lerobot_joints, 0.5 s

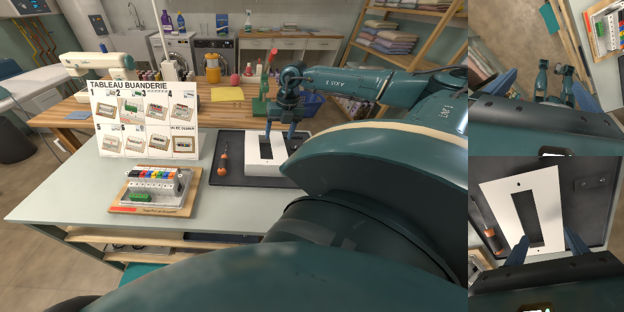R joints 69 101 -73 109 -87 85 53, 313 -513 130, 1 1 -100, -71 -71 -2, 70. L joints 119 45 -84 116 -60 104 -104, 341 161 327, 0 0 -100, 0 -100 0, 110. Torso joints 364. Base. Head -45 44. Camera 87 -58 495, 51 -51 -70, -71 -71 0
{"right_j1.pos": 69.1, "right_j2.pos": 101.5, "right_j3.pos": -72.7, "right_j4.pos": 108.7, "right_j5.pos": -86.5, "right_j6.pos": 84.9, "right_j7.pos": 52.8, "right_grip.pos": 64, "left_j1.pos": 118.5, "left_j2.pos": 45.4, "left_j3.pos": -83.7, "left_j4.pos": 116.0, "left_j5.pos": -59.5, "left_j6.pos": 104.1, "left_j7.pos": -104.5, "left_grip.pos": 100, "t1.pos": 363.9, "forward.pos": 0.0, "left.pos": 0.0, "turn_left.pos": 0.0, "pan.pos": -45.1, "tilt.pos": 44.3}

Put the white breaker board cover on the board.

{"right_j1.pos": 70.6, "right_j2.pos": 102.9, "right_j3.pos": -78.6, "right_j4.pos": 107.2, "right_j5.pos": -87.8, "right_j6.pos": 81.0, "right_j7.pos": 53.4, "right_grip.pos": 64, "left_j1.pos": 118.5, "left_j2.pos": 45.4, "left_j3.pos": -83.8, "left_j4.pos": 116.0, "left_j5.pos": -59.5, "left_j6.pos": 104.1, "left_j7.pos": -104.4, "left_grip.pos": 100, "t1.pos": 364.0, "forward.pos": 0.0, "left.pos": 0.0, "turn_left.pos": 0.0, "pan.pos": -45.1, "tilt.pos": 44.3}
